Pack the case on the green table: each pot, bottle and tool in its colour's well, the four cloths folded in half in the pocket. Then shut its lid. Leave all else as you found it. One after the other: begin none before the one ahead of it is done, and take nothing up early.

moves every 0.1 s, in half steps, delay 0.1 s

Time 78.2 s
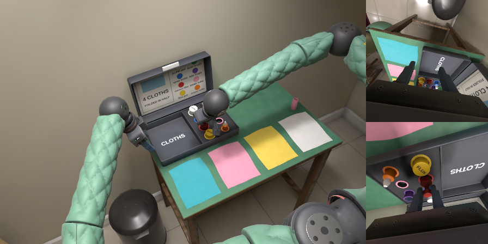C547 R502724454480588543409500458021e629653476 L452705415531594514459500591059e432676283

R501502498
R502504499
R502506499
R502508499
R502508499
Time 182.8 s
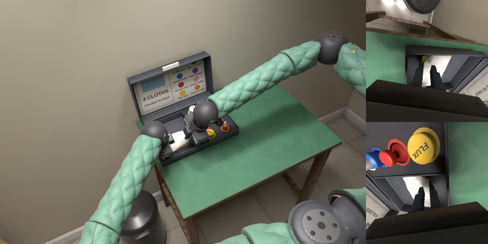C547 R485733438466592521539534415020e619658473 L464733428507591540461466586020e431678284

hold
hold
R503492497 L503492497
R505488494 L505486494
R506478492 L506478492
R505470490e492488494 L505470490
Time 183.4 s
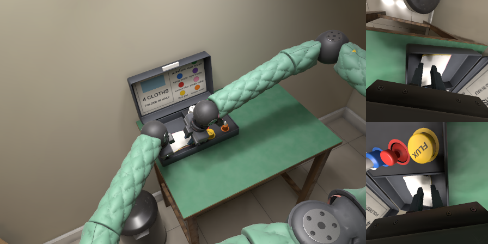C547 R485732437466592521539534415020e619657473 L464732428507591540461466585020e431678283

R505462490498500499500e494488495 L505462490498500499500
R505456490495500497500e494490495 L505456490493500498500
R506454492491500496500e495498497 L506454492491500496500
R505456494488500495500e495498497 L505454494490500495500
R505458496490500495500 L505458494490500495500
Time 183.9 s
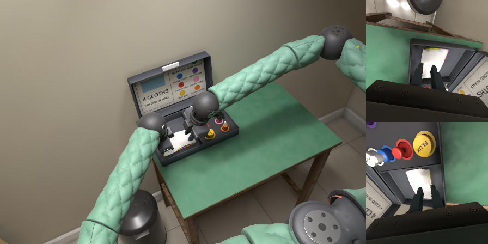C547 R486722435468593516540529413020e620653472 L465722425509593536460470587020e431677283

R505460494491500496500 L505460494491500496500
R503466495493500498500 L505464494493500498500
R503472497495500497500 L503472497493500498500
R503480497 L503482497
R501488498498500499500 L503488497498500499500
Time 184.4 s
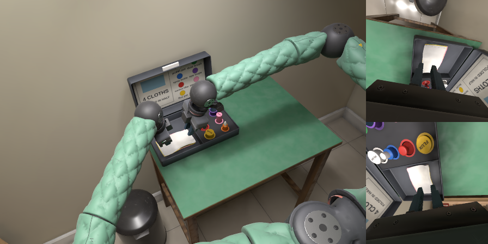C547 R486714434471595510541522411020e621651472 L466714425512595529460478589020e431676287

R501492498498500501500
L502494499
hold
R503498497
hold
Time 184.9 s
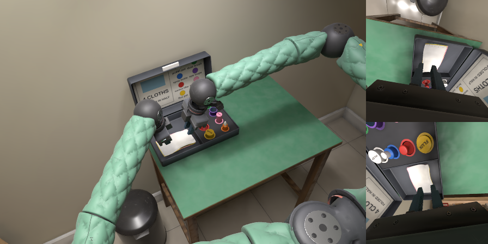C547 R486713434471595509541521411020e621651472 L466713424512595528459479589020e430675287

hold
R502490501 L499496496
R502480506499500498503 L494494495
R502466514501500498500 L486490489
R502452520503502495500 L481488485
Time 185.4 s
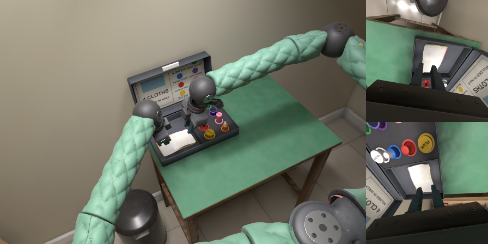C547 R486711435472596509541520411023e621650472 L465713424512595528460479589020e431675287

R500434529505502494500e488470487 L473484479
R499422534504502493503e487462483 L466482477
R501414537504502493500e484462482 L461482474
R501414539502502493500e484466482 L459482474
R501414539504502493500e482466480 L458484477
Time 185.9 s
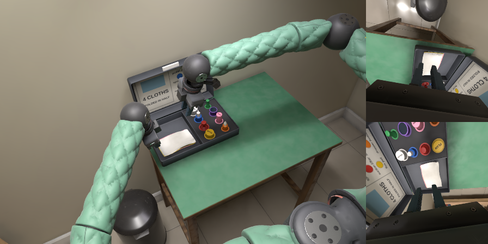C547 R486693444478597512541521411026e621641469 L456709418512595528459479589020e432676280

R499416540504502493504e477468478 L458488479499500498509
R496420545504502493500e472470475 L459490481496500493500
R492428552504502493500e467476474 L459492481495500489517
R486438560502502493500e461486474 L460494483494502487500
R483446570500502494500e455496474 L458496483494502485508
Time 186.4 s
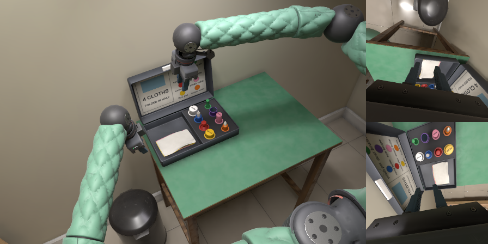C547 R483673456485598516541521411030e618630464 L444707413518595526459484590037e434677275

R478460575500500494500e448504471 L460498485494502485500
R476466580502500493500 L458496485496500485507
R476474576503502495500 L460496485496500487500
R478480569501502496500 L463496486495500489504
R482496559 L469496488495502491500
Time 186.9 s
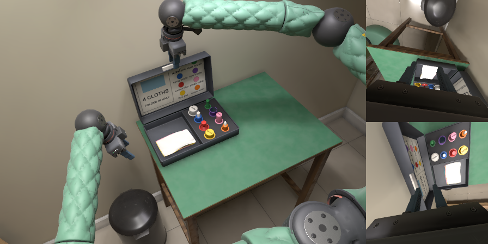C547 R477664476491598516541518411030e608629458 L433708409531593521458494591056e434677274

R485510550501500498500 L472498491495502491503
R492522529e458522479 L479498492498500492500
R499524511 L486496494498500494500
R502518501 L492496494
R502512499 L495496497499500498500
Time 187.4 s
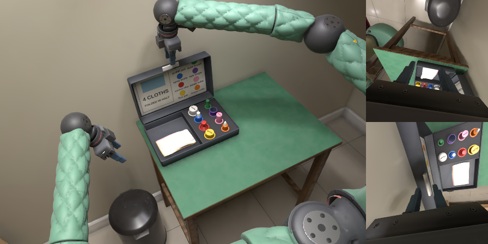C547 R473668485493599516541517411030e602632455 L426708407538591518459499591059e434677275

R502506499
hold
hold
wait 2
R504498499
R504500499
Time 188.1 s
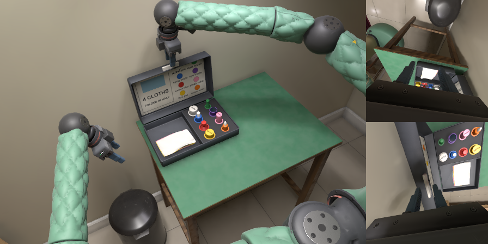C547 R473670485493598516541517411030e602633455 L426708407539590518458500591059e434677275

R502506499
R502508499500500500497
R502512501
R502512501
R502512501
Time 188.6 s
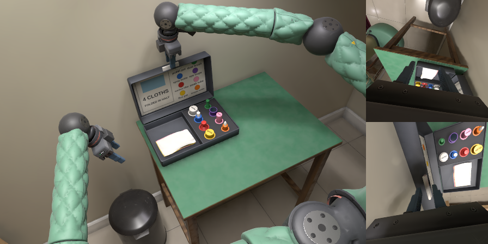C547 R473673486493598516541517411027e602635456 L426708407539590518458500591059e434677275

R502510499
R502508499
R502506499
R504504499500500500497
hold
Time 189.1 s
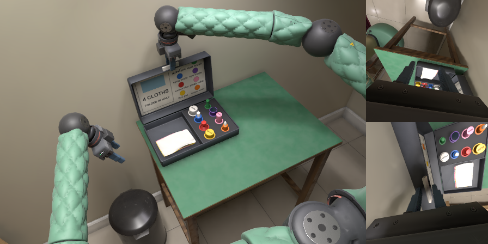C547 R472676487493598516541517411027e602637456 L426708407539590518458500591059e434677275

R504498499
R504496499500500500491
hold
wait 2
R503498497
R504496493502500501500
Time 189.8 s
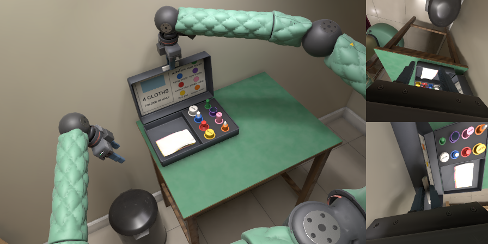C547 R473676487493599516541517411015e602637457 L426708407539590518458500591059e434677275

R507496490
R511494486505500503500
R512494484505500503500
R513494480505500503500
R511496474507500504500e500496500
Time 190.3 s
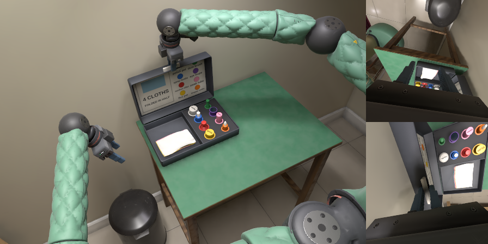C547 R474676484491598519541521411015e605636458 L426708407539590518458500591059e434677275

R512496471507500504500e504492499
R514496471507500504500
R516498470507500504500
R516498468509500504500
R516500470509500504500
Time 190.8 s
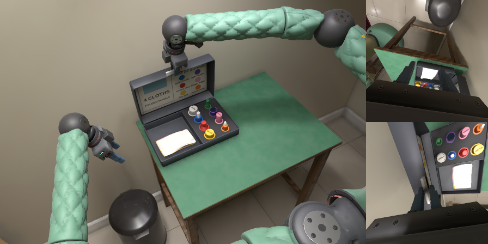C547 R477676477488596526540529413015e611632461 L426708407539590518458500591059e434677275

R515500473507500504500
R514500475505500503500
R511500482505500503500
R508498485505500503500
R506498492
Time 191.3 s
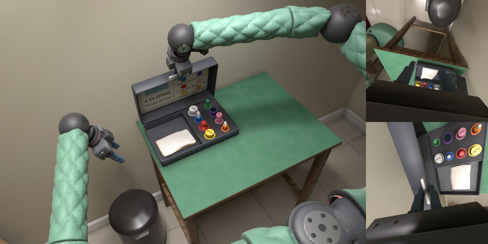C547 R480677471485593532539536415015e615629462 L426708407539590518458500591059e434677275

hold
hold
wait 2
R504498493502500499500
R509498487504500501500
R511500480505500503500e494496495
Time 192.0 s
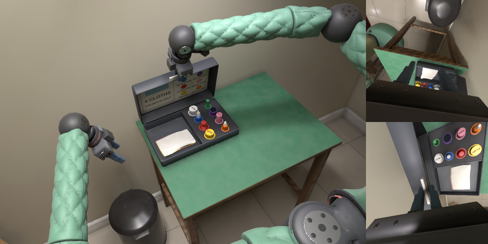C547 R480677470485593533539537416015e616629462 L426708407539590518458500591059e434677275

R514502475507500504500
R514504471509500504500
R515508466510500505500
R518510463510500505500
R520514463512500505500
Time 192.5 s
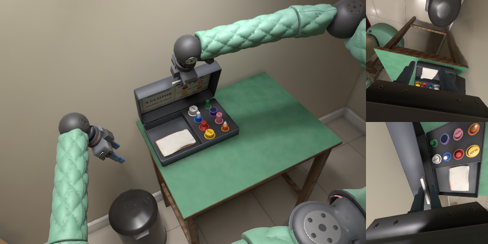C547 R483679464482590540538544419015e619625462 L426708407539590518458500591059e434677275

R522516460514500506500
R521518456514500506500e493490492
R519520457512500507500
R519524459514500506500
R520526463514500506500
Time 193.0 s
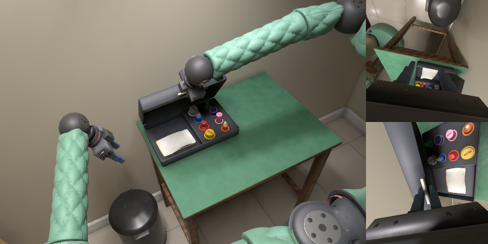C547 R488684453476583551535556425015e622621462 L426708407539590518458500591059e434677275

R518528463514500506500
R518530463514500506500
R518532463514500506500e475498486
R517532466514500506500
R516534468514500506500
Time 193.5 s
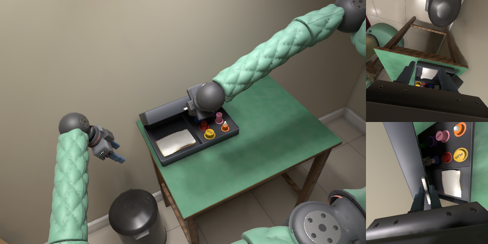C547 R492692444472574561531567433015e620618460 L426708407539590518458500591059e434677275

R514534471512500507500
R513534473512500507500
R514536475512500505500
R512538476514500504500
R511534480512502505500e464512483
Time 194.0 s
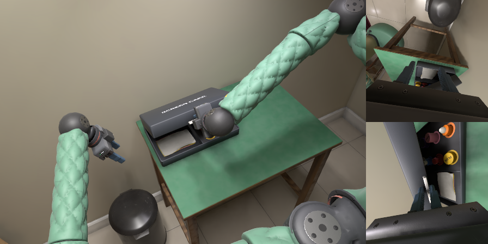C547 R496702437468564570527577442015e615619457 L426708407539590518458500591059e434677275

R508532483510500505500
R509528487510500505500
R507526490509500504500
R505524490507500502500
R506520492507500502500
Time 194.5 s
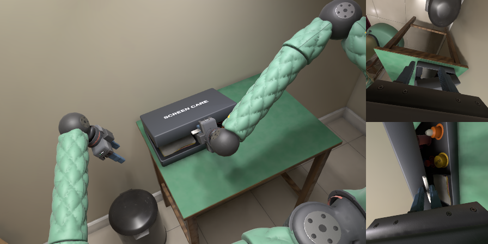C547 R498711432465555576523583450015e609620454 L426708407539590518458500591059e434677275

R505516494505500503500
R503512495503500503500
R501506498502500501500
R502502499
hold
